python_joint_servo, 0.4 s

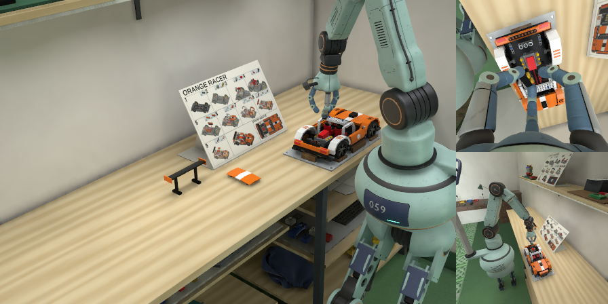R joints 111 16 131 19 31 8, -149 -365 173, -2 -12 -99, -71 -70 9, 29, tips 0 -22 147, 18 11 146, -22 13 147. Torso joints 261. Base. Camera 1339 641 928, -63 -63 -45, -69 72 -5
arm.servo_j([1.938, 0.281, 2.288, 0.336, 0.533, 0.144])
arm.gripper.move(0.029)
arm.move_thumb(0.000, -0.022, 0.147)
arm.move_index(0.018, 0.011, 0.146)
arm.move_middle(-0.022, 0.013, 0.147)
torso.move(0.261)
base.move(0.000, 0.000, 0.000)

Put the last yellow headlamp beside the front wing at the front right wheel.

arm.servo_j([2.157, 0.352, 2.230, 0.347, 0.538, 0.361])
arm.gripper.move(0.012)
arm.move_thumb(0.000, -0.018, 0.146)
arm.move_index(0.015, 0.008, 0.145)
arm.move_middle(-0.017, 0.009, 0.145)
